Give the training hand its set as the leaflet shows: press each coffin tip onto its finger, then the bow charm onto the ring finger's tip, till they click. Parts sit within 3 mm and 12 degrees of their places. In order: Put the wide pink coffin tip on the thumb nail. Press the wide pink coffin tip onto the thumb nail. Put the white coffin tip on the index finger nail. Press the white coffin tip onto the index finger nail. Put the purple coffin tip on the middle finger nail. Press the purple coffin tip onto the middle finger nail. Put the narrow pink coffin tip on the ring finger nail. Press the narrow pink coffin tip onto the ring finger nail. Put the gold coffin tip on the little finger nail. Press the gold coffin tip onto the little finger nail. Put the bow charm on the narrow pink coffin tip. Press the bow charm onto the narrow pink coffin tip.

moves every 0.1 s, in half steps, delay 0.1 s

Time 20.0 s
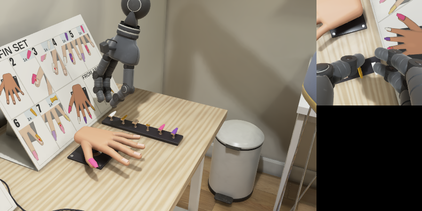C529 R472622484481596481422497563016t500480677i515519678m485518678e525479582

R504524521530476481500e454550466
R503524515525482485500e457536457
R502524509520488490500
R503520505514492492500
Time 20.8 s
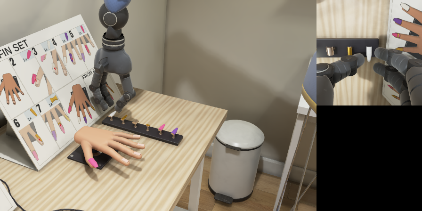C529 R473630490497600501411497545016t500480677i515519678m485518678e516486572

hold
hold
hold
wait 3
R501508496
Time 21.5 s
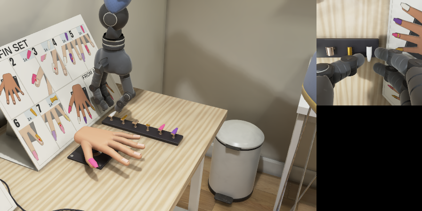C529 R473630490497600501411497546016t500480677i515519678m485518678e516486572

R501520494
R501522496
R500516498
R502510498
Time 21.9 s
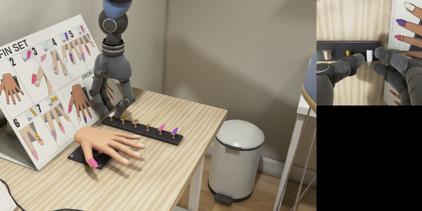C529 R473635489497600501411497546016t500480677i515519678m485518678e514489571

R502504498
hold
hold
Rt500505500i500496500m500495500
R502498498t500506500m500494500
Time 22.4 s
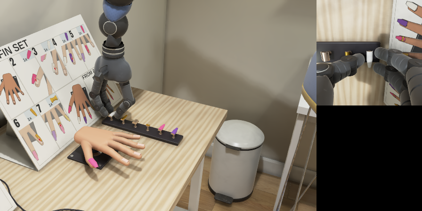C529 R473636489497600501411497546015t500481677i515518678m485518678e514489571

Rt500506500i500495500
Rt500506500i500495500m500494500
Rt500501499i500499500m500499499
Rt500503498i500499499m500498498
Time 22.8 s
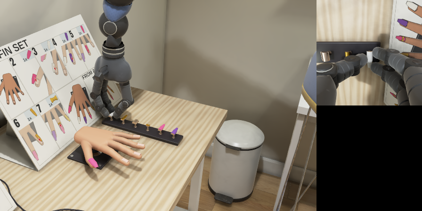C529 R473636489497600501411497546006t500486678i515515679m485513679e514489571

Rm500498498
Rt500503499m500498499
Rm500498500
hold
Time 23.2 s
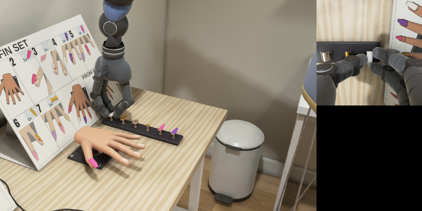C529 R473636489497600501411497546006t500486677i515515678m485513678e514489571

hold
R503484496497502504500
R503472493493504507500
R507464487484510509500
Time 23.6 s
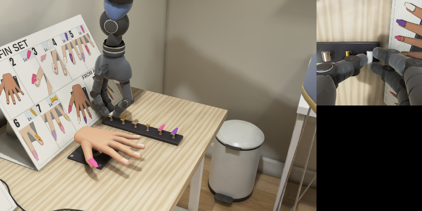C529 R473633488495600499412496547006t500486677i515515678m485513678e515488574

R510464482475516513500
R511464474468522520500
R515466466464528526500e544566608
R517468456466534528500e533570590
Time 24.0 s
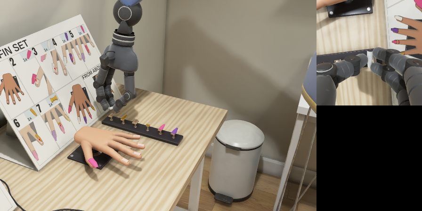C529 R475626483480596480421496561006t500486677i515515678m485513678e523494592

R518474449470538527500e514544543
R521480435477546524500e483500480
R522486429482552521500e457478426
R522490429489550514500
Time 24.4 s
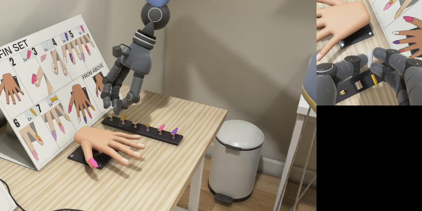C529 R478622471456586475445497584006t500486677i515515678m485513678e520496588

R520494439495544507500
R515496446497540504500
R515496446500540502500
R515496444500542502500e460464337
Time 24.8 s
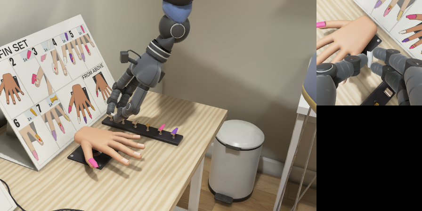C529 R481621459448584487474498596006t500486677i515515678m485513678e509488560

R516496440498544500500e471466337
R516498438498546498500
R518498430497554493500
R520498420496560487500e492494352
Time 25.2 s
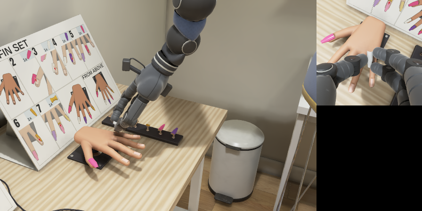C529 R484621447448585503508501600006t500486677i515515678m485513678e504483526

R517498422494560478500e500492386
R514498429492554470500e498504436
R509498443489544463500e500502478
R507502454485536460500e497508506
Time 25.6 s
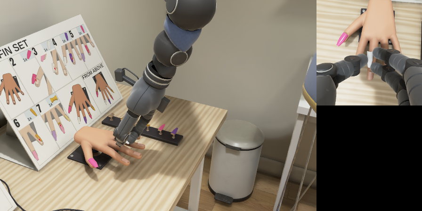C529 R487622432470594515546501589006t500486677i515515678m485513678e505482510

R505502462483528464500e488524528
R504506470484522468500e479542543
R502512480485518475500e480548541
R501516486488512479500
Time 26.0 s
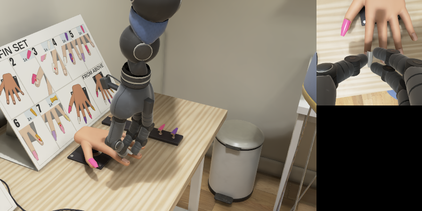C529 R488624426494600508561497579006t500486677i515515678m485513678e502488515

R502512490492506488500
R503506496497502495500
R503502496
hold
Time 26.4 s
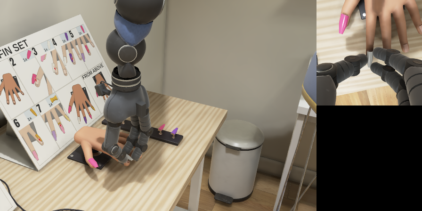C529 R489626425500600505563496577006t500486677i515515678m485513678e500491518

hold
hold
R502504500498500498500
R504510499498498498500
R504512499498498498500
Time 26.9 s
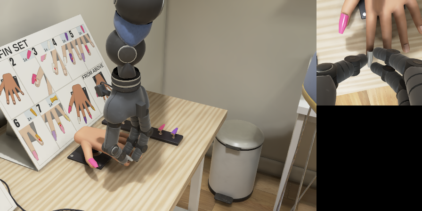C529 R489627425501600504563496577006t500486677i515515678m485513678e500493519

R502508498
R500504498
hold
R502500498
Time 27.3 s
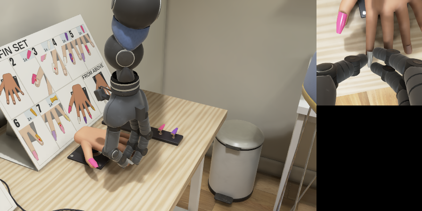C529 R489629425502600503563496578005t500486677i515515678m485513678e499494519

hold
hold
hold
Rt500501500i500499500m500499500
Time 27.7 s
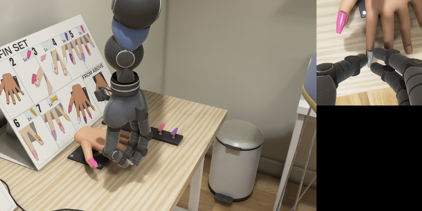C529 R489629425502600503563496578005t500486677i515515678m485513678e499494519

Rt500499500i500499500m500500501
Rt500498500i500502500m500502500
Rt500497500i500503500m500503500
Rt500497500i500504500m500503499
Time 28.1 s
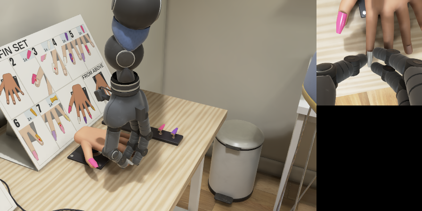C529 R489629425502600503563496578008t500485677i515516678m485514679e499494519

Ri500502500
Rt500498500i500499500m500502500
Rm500501500
R502494498501500504500
R502488498506500509500
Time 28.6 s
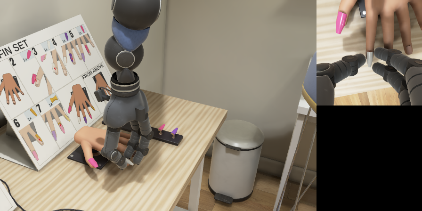C529 R489629425502600503563496578013t500482677i515517678m485517678e500494519

R501482496511500514500
R502480492516500521500
R497480495519500528500
R493480497521498529500
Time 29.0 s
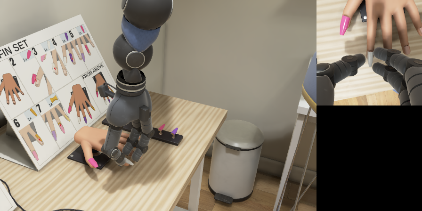C529 R488626424489599512563498578013t500482677i515517678m485517678e502487507

R488486498521498529500e529460404
R486490497521500529500e540450388
R488494498517500526500e541460396
R494498497513500519500e526482428
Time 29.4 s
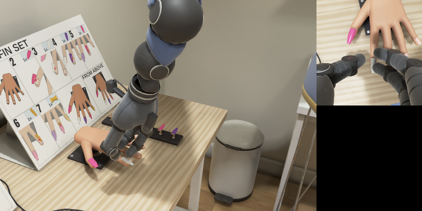C529 R484623424470592525563499578013t500482677i515517678m485517678e510477487

R498502500508500512500
hold
hold
hold
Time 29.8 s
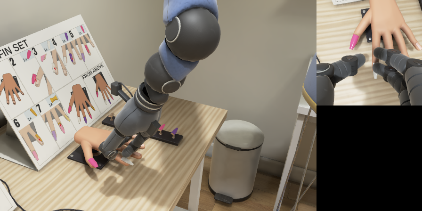C529 R483623425464588529563500578013t500482677i515517678m485517678e512477481

hold
hold
R503500496
hold
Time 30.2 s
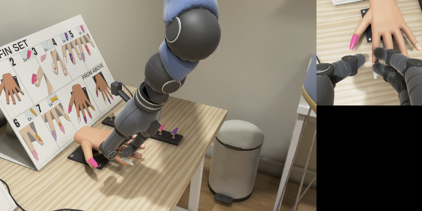C529 R484623424463588529563500578013t500482677i515517678m485517678e512477481

R503504496
R502506498
R502510498
R502514498
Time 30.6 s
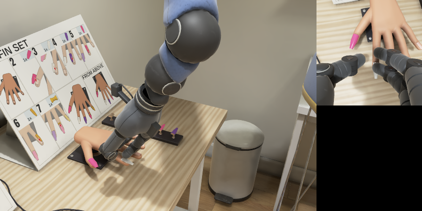C529 R484624424464588530563500578012t500482677i515517678m485516677e511478481

R500514498
R501514496
Rm500502502
hold
